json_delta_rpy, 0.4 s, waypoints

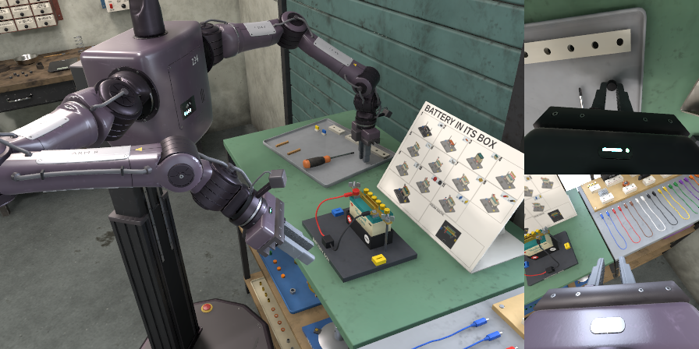R 494 -314 267, 68 19 -71, 27 -96 0, 26. L 499 470 20, 0 0 -100, 62 -78 0, 18. Base. Camera 660 -906 814, -32 79 -52, 94 32 -8

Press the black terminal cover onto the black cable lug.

{"right": {"position": {"x": 0.1, "y": 0.2, "z": 0.1}, "rotation": {"roll": 0.1, "pitch": 0.0, "yaw": 0.0}}, "left": {"position": {"x": 5.1, "y": -26.5, "z": 57.4}, "grip": 0.00}}
